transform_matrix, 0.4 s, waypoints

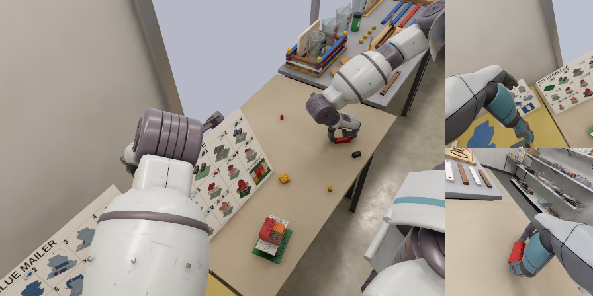R 428 -441 22, 7 -11 -99, -75 -66 2, 36, tips 21 19 153, 21 97 155, 9 54 89. L 520 328 506, 0 0 -100, -100 0 0, 119, tips 22 14 152, 30 -130 154, 6 -130 154. Base. Camera 110 517 1052, 50 -46 -74, -76 -64 -12
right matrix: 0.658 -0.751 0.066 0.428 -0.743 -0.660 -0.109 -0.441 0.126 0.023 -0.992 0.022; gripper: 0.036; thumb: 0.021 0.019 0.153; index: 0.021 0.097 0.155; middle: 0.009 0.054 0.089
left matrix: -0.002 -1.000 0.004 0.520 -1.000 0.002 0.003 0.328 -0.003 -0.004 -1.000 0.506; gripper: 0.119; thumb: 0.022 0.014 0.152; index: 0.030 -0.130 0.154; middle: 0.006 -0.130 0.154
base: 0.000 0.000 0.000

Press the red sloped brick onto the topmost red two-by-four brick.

right matrix: 0.549 -0.834 0.051 0.428 -0.826 -0.551 -0.118 -0.406 0.126 0.022 -0.992 0.059; gripper: 0.021; thumb: 0.022 0.038 0.150; index: 0.024 0.077 0.152; middle: 0.009 0.054 0.083
